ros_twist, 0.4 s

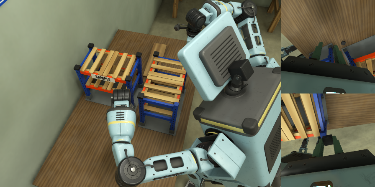R 423 -184 352, 0 -1 -100, 42 -91 1, 28. L 476 301 232, 0 1 -100, 94 -35 0, 35. Base. Camera 71 638 1198, 38 -43 -82, -79 -61 -4

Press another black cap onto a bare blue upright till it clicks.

right_twist: {linear: {x: -0.013, y: 0.033, z: -0.037}, angular: {x: 0.01, y: 0.00, z: -0.15}}
right_gripper: {position: 0.000}
left_twist: {linear: {x: 0.000, y: 0.000, z: 0.000}, angular: {x: 0.00, y: 0.00, z: 0.00}}
left_gripper: {position: 0.035}
cmd_vel: {linear: {x: 0.000, y: 0.000}, angular: {z: 0.000}}
